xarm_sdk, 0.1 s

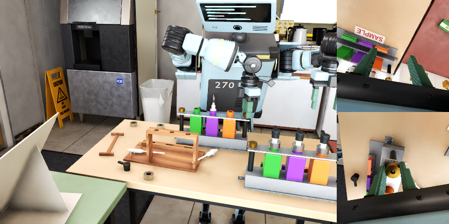R 405 18 155, 0 0 -100, 97 26 0, 26. L 560 250 251, 0 0 -100, 2 100 0, 62. Base. Camera 1571 -187 576, -94 -9 -34, -10 99 0
right.set_servo_cartesian([404.7, 18.1, 155.2, -180.0, -0.1, 105.0])
right.set_gripper_position(204)
left.set_servo_cartesian([560.3, 250.3, 250.6, 180.0, -0.1, 179.1])
left.set_gripper_position(476)
base.move(0.0, 0.0, 0.0)

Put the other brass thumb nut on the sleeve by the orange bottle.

right.set_servo_cartesian([404.7, 18.1, 153.1, -180.0, -0.1, 105.0])
right.set_gripper_position(304)
left.set_servo_cartesian([560.5, 250.6, 250.5, 180.0, -0.1, 179.1])
base.move(-0.1, -0.2, 0.0)
